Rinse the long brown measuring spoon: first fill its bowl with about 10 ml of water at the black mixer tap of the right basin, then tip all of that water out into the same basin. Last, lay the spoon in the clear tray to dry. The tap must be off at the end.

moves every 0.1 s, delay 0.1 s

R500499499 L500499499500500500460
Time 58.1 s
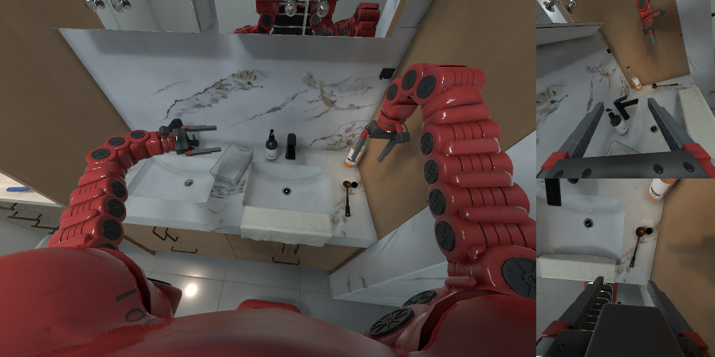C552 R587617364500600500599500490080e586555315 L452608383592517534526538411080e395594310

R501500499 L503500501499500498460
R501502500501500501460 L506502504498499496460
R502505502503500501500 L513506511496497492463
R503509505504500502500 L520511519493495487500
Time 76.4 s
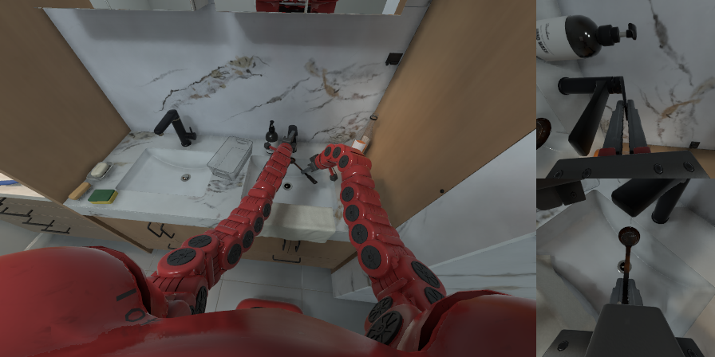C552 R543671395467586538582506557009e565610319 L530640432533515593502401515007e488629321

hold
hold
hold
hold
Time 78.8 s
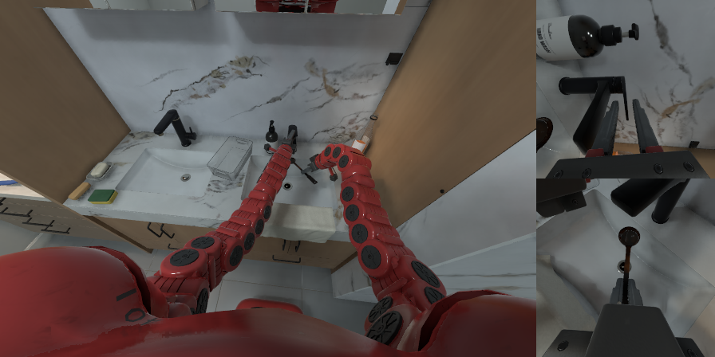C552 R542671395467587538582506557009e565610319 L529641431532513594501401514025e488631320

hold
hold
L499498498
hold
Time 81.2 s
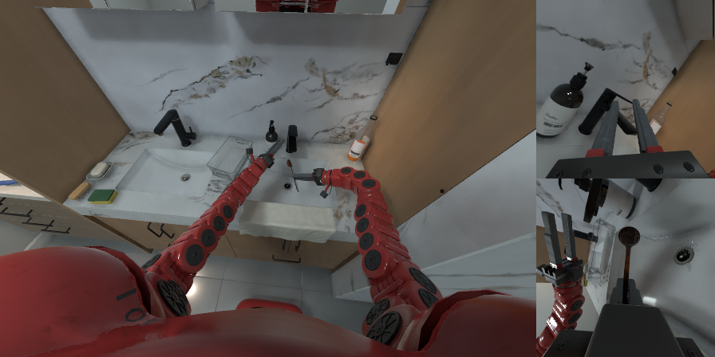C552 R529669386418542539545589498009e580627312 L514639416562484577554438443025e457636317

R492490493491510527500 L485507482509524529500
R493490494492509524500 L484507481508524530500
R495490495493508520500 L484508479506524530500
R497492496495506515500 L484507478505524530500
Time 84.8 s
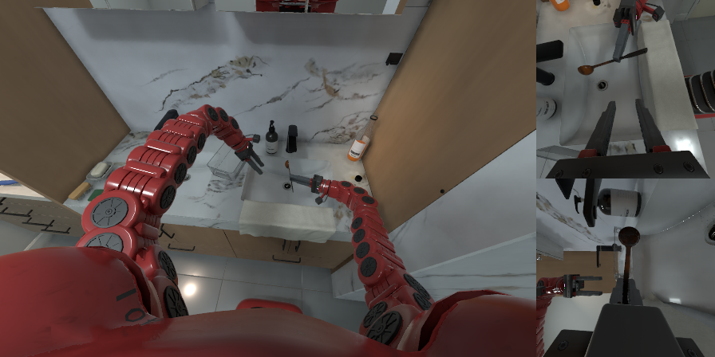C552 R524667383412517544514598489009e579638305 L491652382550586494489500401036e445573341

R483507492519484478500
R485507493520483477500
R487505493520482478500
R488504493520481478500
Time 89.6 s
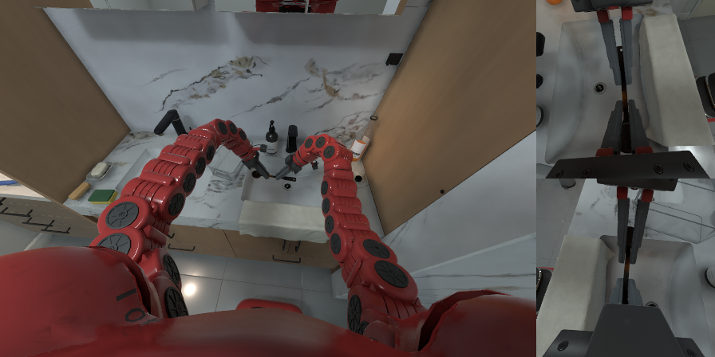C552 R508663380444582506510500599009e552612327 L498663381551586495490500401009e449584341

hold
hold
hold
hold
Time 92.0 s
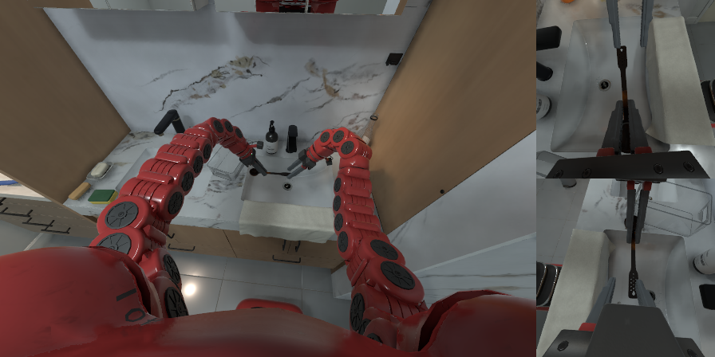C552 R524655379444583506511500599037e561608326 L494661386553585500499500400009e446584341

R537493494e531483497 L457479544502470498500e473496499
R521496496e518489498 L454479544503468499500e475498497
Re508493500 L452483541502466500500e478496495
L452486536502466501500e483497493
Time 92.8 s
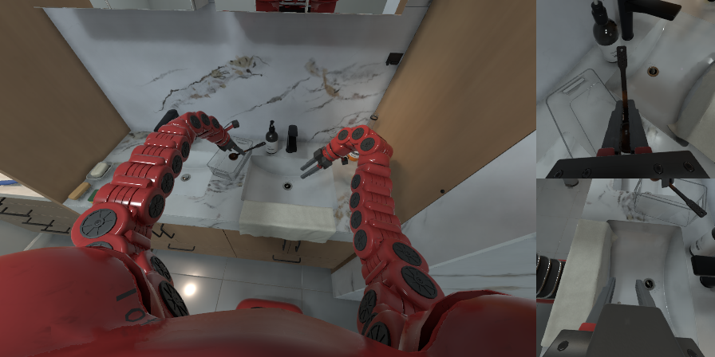C552 R536653378444582505510501599037e572604325 L466652410540585535563503422009e433580338

L462502514499464501500e502497494
L466503510498464500500e505495495
L469504507498466499500e508492499
L474504505499469499500e513489503
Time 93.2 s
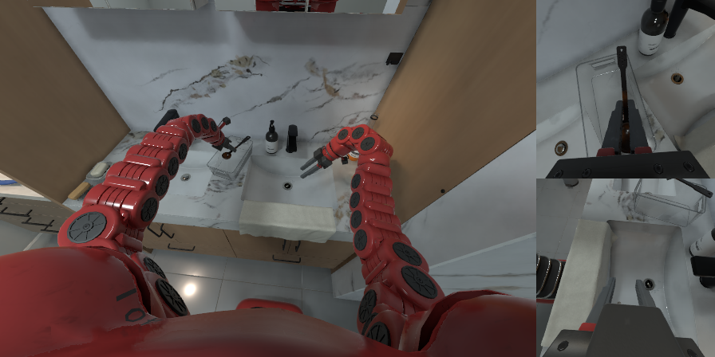C552 R536652378444582505510500599037e572603325 L455653415524585546588501452009e433579336

L479502503499475499500
L485500502500481500500
L490499500500488500500
hold
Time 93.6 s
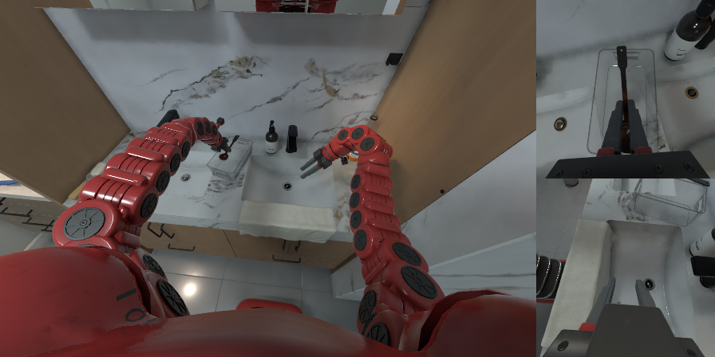C552 R536653378444582505510501599037e572604325 L448655417512586550597499477009e435576336

hold
hold
L500499498
hold
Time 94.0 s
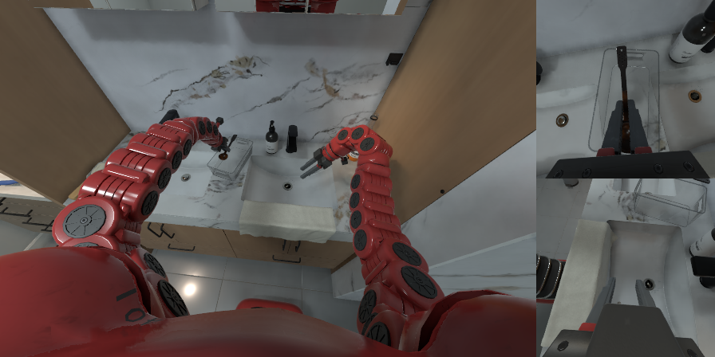C552 R536653378444582505510500599037e572604325 L447655417510586550598500481009e437574336

L500500498
L501503498
L501509498
L501520498
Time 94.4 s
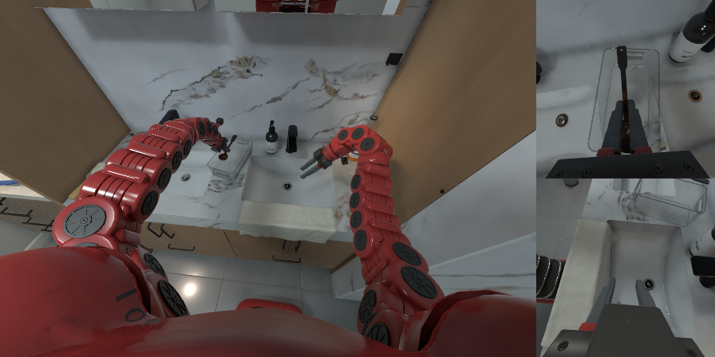C552 R536653378444582506510500599037e572604325 L447656416510586550598500480009e437574337

L501531499
L501541499
R500499499 L501544499
L500543498
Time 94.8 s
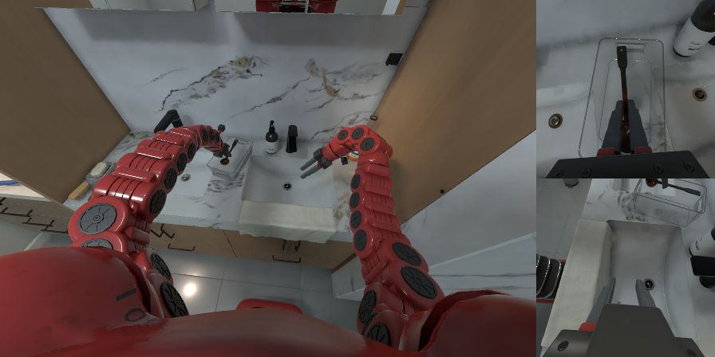C552 R536653378444582506510500599037e572604325 L447665417511586550598499480009e437580338

L500538498
L499528499
L500521498
L500514499e505511506
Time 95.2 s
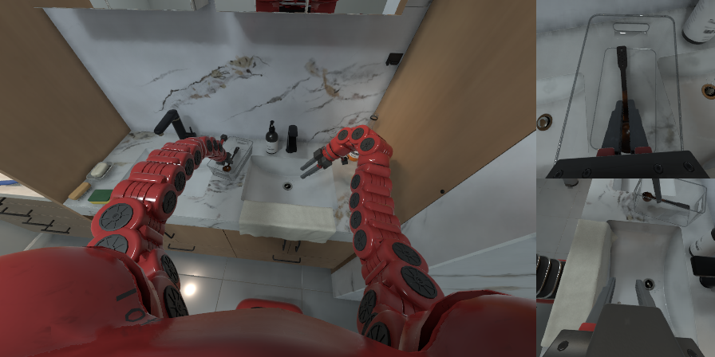C552 R536653378444582506510500599037e572604325 L447678416511586550598499480009e438590340

L499508499
hold
hold
hold
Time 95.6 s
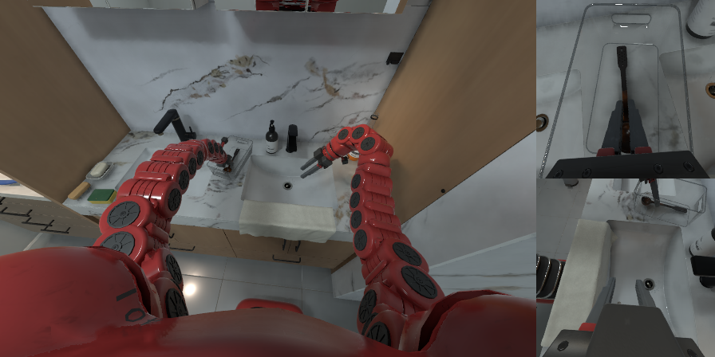C552 R536652378444582506510500599037e572603325 L447680416510586550598500480009e439591341

hold
L501498499500500500518
hold
hold
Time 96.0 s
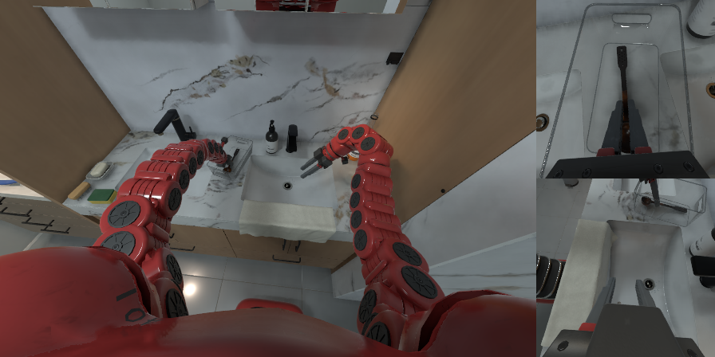C552 R536652378444582506510500599037e572603325 L447680416510586550598500480009e439591341

hold
hold
hold
hold
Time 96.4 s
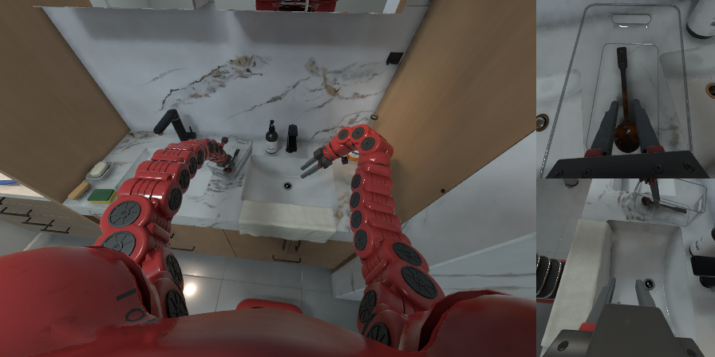C552 R536652378444582506510500599037e572603325 L447680416510586550598500480027e439591341

hold
hold
hold
hold
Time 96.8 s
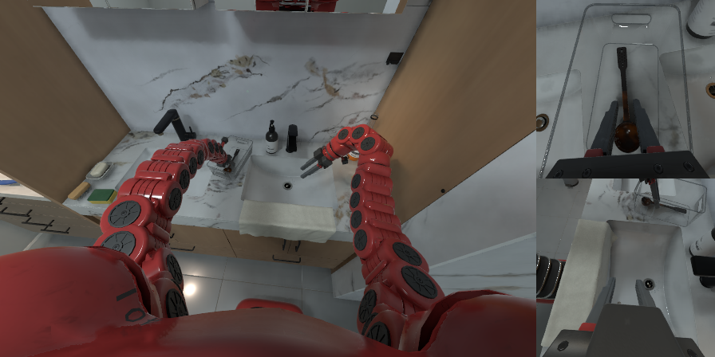C552 R536652378444582506510500599037e572603325 L447680416510586550598500480027e439591341

L500494498
Re500498502 L500488498e503490503
L500474499e504474504
L500465499
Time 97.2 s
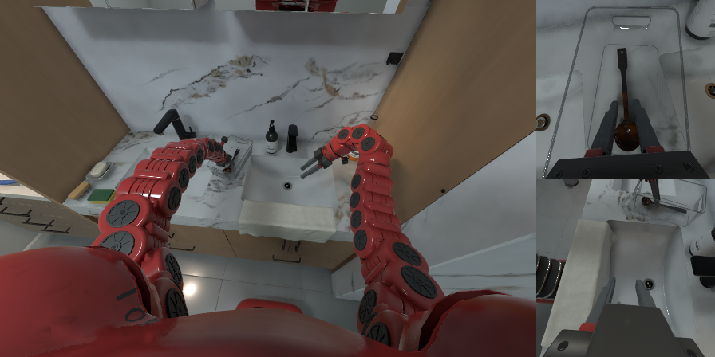C552 R536652378444582505510500599037e572603325 L447679416510586551598500480027e439590341

L501468499
L500479499e506481506
Le507490508
hold
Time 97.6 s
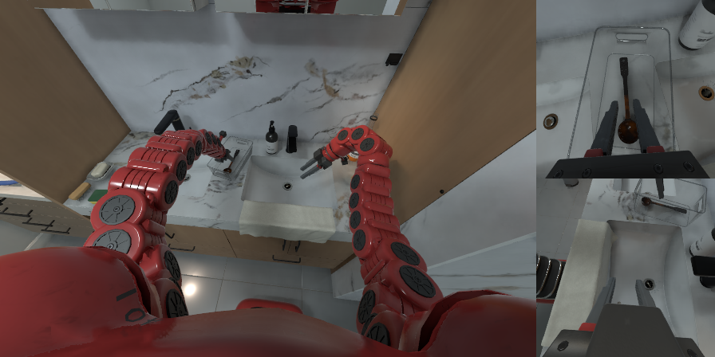C552 R536653378444582505510500599037e572604325 L447671417510586551598500480027e440581342

Le507494508
hold
hold
Le505497505
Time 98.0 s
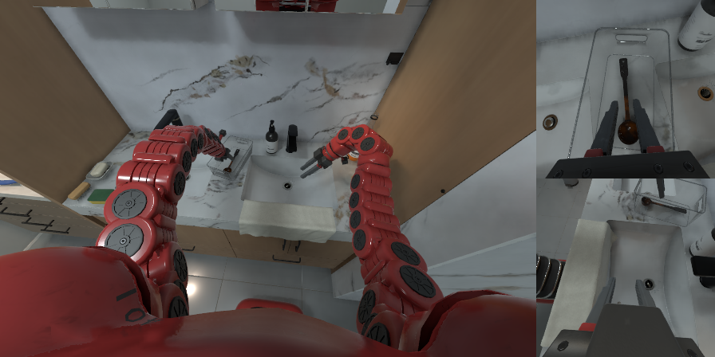C552 R536652378444582506510500599037e572603325 L447670417511586550598500480027e442578344

hold
L501498498
hold
Le505501502
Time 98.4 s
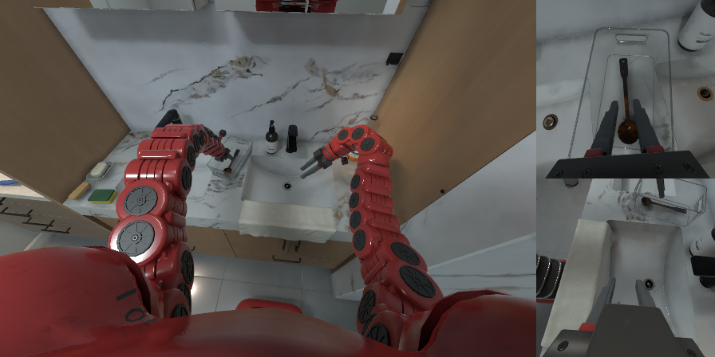C552 R536653378444582505510500599037e572604325 L447670417511586550598500480027e443577345

Re501497501
hold
Le507506498
L499500497
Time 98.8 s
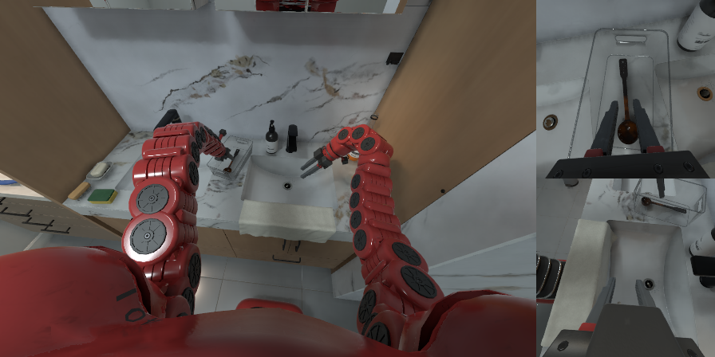C552 R536653378444582505510500599037e572604325 L447670417511586551598500480027e444577345

L500500497e508510497
Le508510496
L500499499e510511496
Le512513495
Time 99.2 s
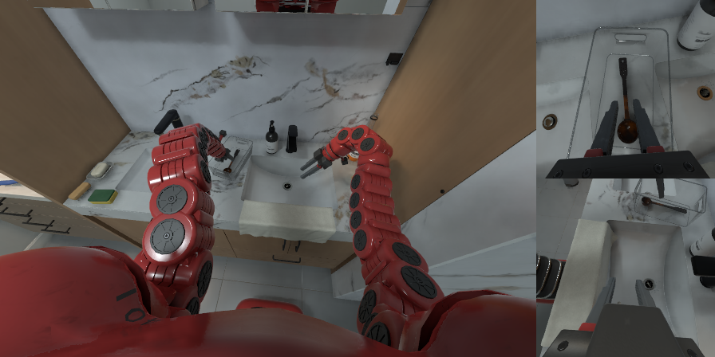C552 R536653378444582505510501599037e572604325 L447671416511586550598499480027e445578344

L500499499e514516494
Le515517493
Le515518493
L499500498e515521493
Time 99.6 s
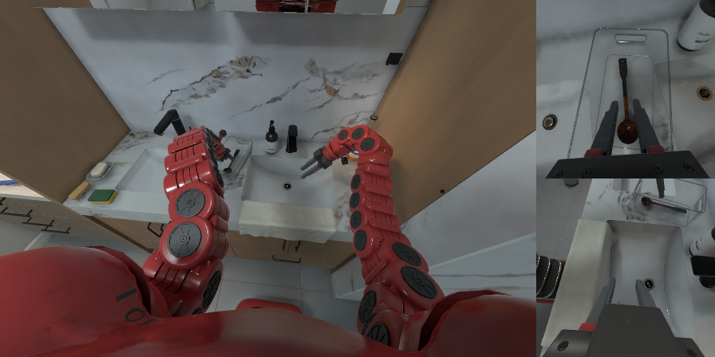C552 R536653378444582506510500599037e572604325 L447670416511586550598499480027e448581342

Le516524492
Le515526492
Le514527492
Re501499503 Le510530492
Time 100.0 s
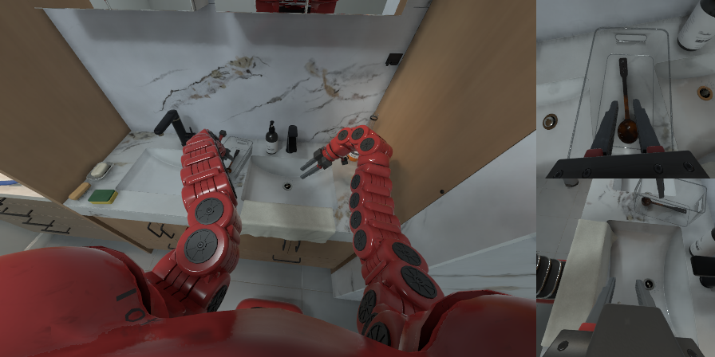C552 R536653378444582505510501599037e572604325 L447671416511586550598499480027e453587340

L500498499e507531492
Le503532493
Le499530493
L500499499e495528493
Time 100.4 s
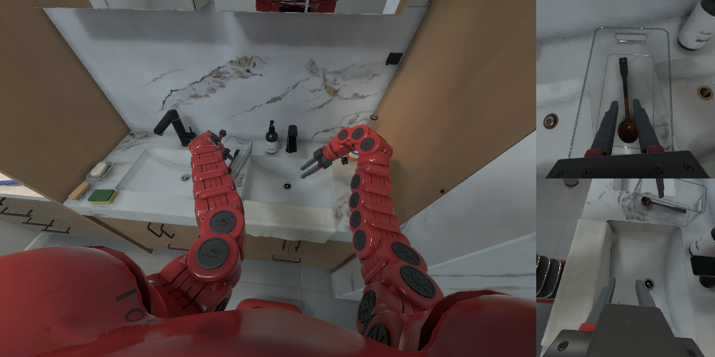C552 R536653378444582506510500599037e572604325 L447670416510586550598500480027e455596337

Le491528494
Le488527495
Le487524496
Le487521497
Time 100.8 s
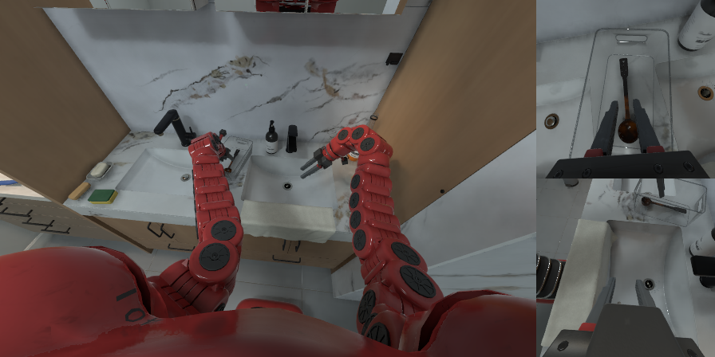C552 R536653378444582505510500599037e572604325 L447670417510586550598500480027e454604334

L500499498500500499513e486518498
L500485497e487509498
L498466493e487497497
L498448488
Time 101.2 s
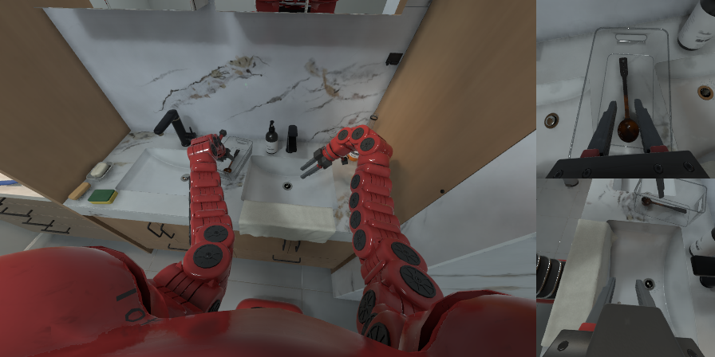C552 R536653378444582505510501599037e572604325 L447669416510586550598500480039e449611332

L495442482
L496451479
L495463481
L497476488
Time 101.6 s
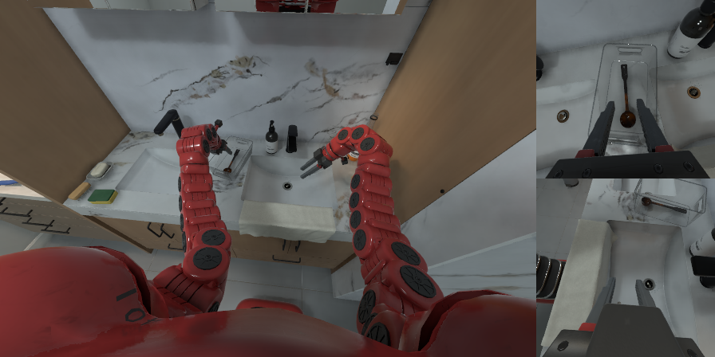C552 R536653378444582505510501599037e572604325 L446653411510586551598500480040e444607329

hold
hold
hold
hold
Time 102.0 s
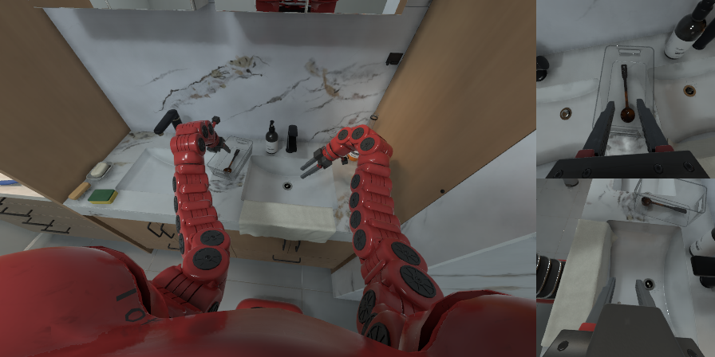C552 R536653378444582505510501599037e572604325 L446649409510586550598500480040e442605327

hold
hold
hold
L499498499
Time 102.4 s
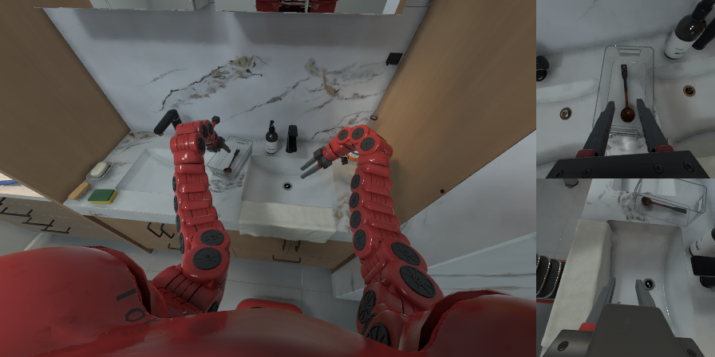C552 R536653378444582506510500599037e572604325 L446649409510586550598500480040e442605327

hold
hold
L500498499
hold
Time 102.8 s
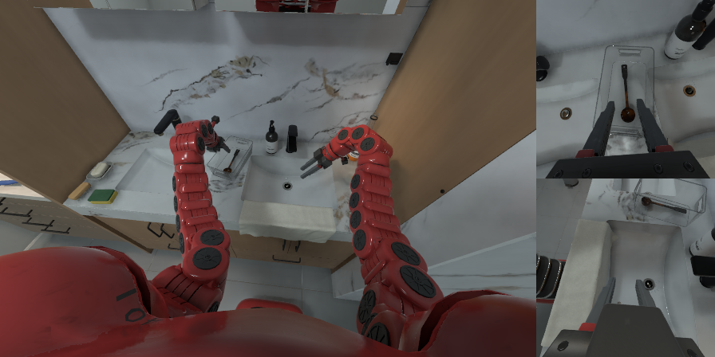C552 R536653378444582506510500599037e572604325 L445648409510586550598500480040e442605327

hold
hold
hold
hold
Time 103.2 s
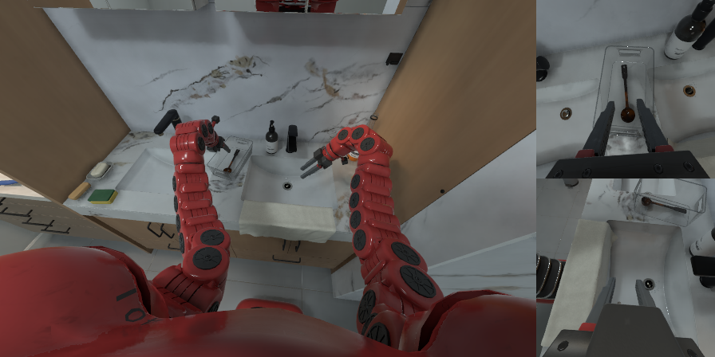C552 R536653378444582505510500599037e572604325 L446648409510586550598500480040e442604327

hold
hold
hold
hold
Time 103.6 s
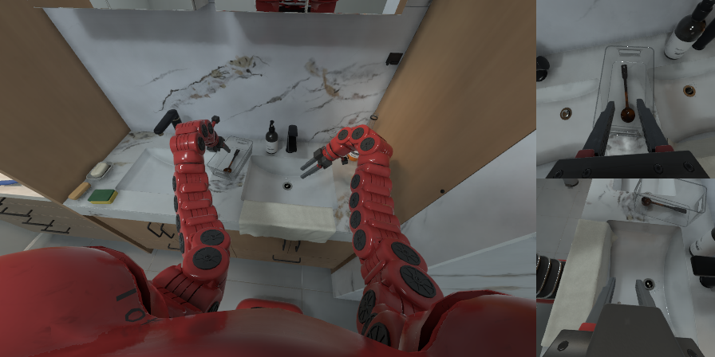C552 R536653378444582505510500599037e572604325 L446648409510586550598500480040e442604327

hold
hold
hold
hold
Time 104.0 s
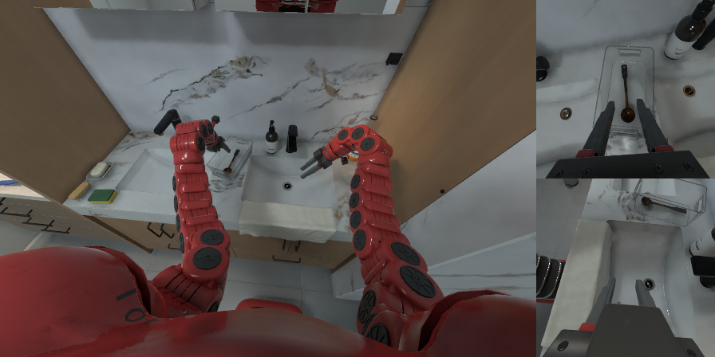C552 R536653378444582505510500599037e572604325 L446648409510586550598500480040e442604327

hold
